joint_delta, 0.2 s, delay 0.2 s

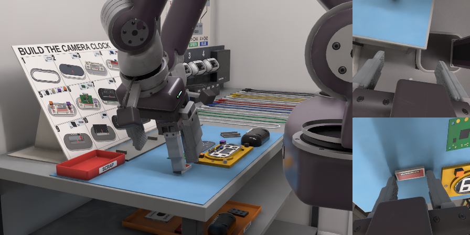R joints -8 28 30 98 5 35 10, 380 -135 804, -21 2 -98, -11 -99 0, 54. L joints 0 -7 51 105 46 44 -134, 336 77 900, -5 -50 -87, -99 11 -1, 94. Torso joints 639. Base. Camera 71 734 1089, 35 -92 -20, -93 -35 0

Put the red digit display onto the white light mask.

R499502501499500499501491 B500500500
